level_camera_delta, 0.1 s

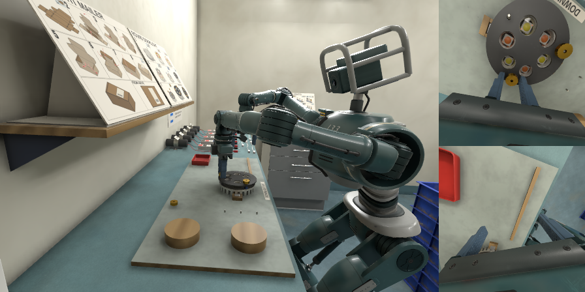R 126 260 1081, 0 100 0, 90 0 45, 110. L 21 318 824, -1 100 0, 20 0 -98, 32. Base. Camera 392, 1 25 97, 100 -3 0

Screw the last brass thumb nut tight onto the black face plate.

R500500500 L500500500500446500500 B500500500
